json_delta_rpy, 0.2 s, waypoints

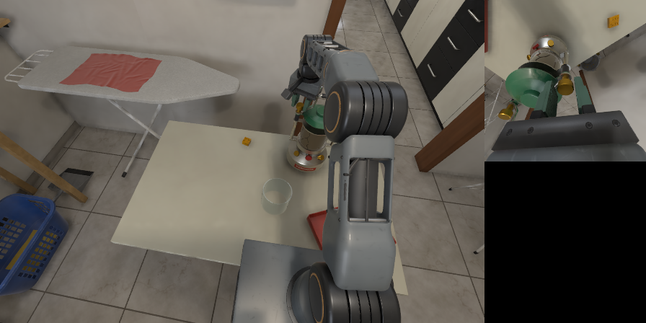R 629 68 292, -1 -1 -100, 44 90 -1, 31. Base. Camera 11 177 812, 56 8 -83, 15 -99 0

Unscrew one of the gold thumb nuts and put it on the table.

{"arm": {"position": {"x": 0.1, "y": 0.0, "z": 2.1}, "rotation": {"roll": 0.1, "pitch": 0.0, "yaw": -28.6}}, "base": {"forward": 0.2, "left": 0.0, "turn_left": 0.0}}
